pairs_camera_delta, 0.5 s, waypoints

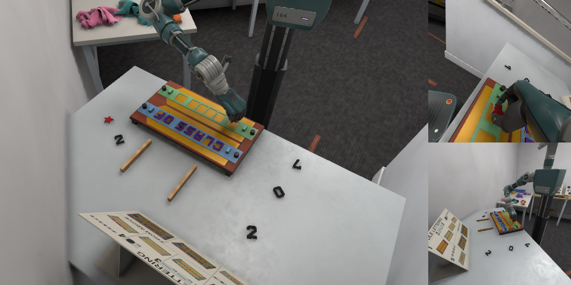R 76 -98 1144, -1 53 85, 83 47 -29, 9, tips 15 30 124, 16 62 125, 7 45 63, -11 42 56, -22 42 51. Base. Camera 886, 6 -60 -79

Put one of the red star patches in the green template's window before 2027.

position x=+0 y=+5 z=+9 rotation rx=+0.0 ry=+0.2 rz=+0.1 grip=-9 thumb thumb_x=+1 thumb_y=+12 thumb_z=-3 index index_x=+2 index_y=-10 index_z=-3 middle middle_x=+0 middle_y=+0 middle_z=+1 ring ring_x=+0 ring_y=+0 ring_z=+0 little little_x=+0 little_y=+0 little_z=+0 | base forward=+0 left=+0 turn_left=+0.0
